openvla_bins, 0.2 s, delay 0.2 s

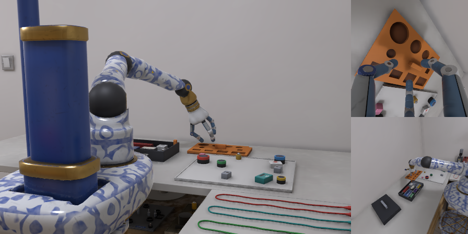R 148 86 1644, 46 83 32, 87 -36 -32, 57, tips 0 -37 146, 31 18 147, -32 18 147. Base. Camera 401, -1 -99 -15

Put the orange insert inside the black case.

133 125 128 106 73 120 80 128 129 127 126 127 127 130 126 127 128 128 128
